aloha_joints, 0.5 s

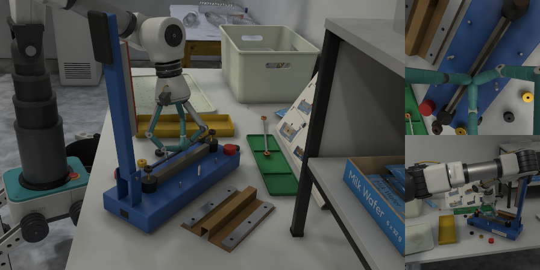R joints 78 119 -108 123 64 -57 -100, 224 -678 777, 8 -19 -98, -39 90 -21, 1, tips 0 -8 168, 6 3 167, -5 3 167. Torso joints 315. Base. Camera -184 -1440 1282, 46 76 -45, 87 -50 4
[1.361, 2.083, -1.883, 2.151, 1.119, -0.989, -1.750, 0.01, 0.000, -0.008, 0.168, 0.006, 0.003, 0.167, -0.005, 0.003, 0.167, 0.315, 0.000, 0.000, 0.000]

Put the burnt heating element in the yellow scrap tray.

[1.374, 2.096, -1.823, 2.195, 1.160, -1.065, -1.742, 0.00, 0.000, -0.005, 0.165, 0.003, 0.001, 0.165, -0.002, 0.001, 0.166, 0.314, 0.000, 0.000, 0.000]
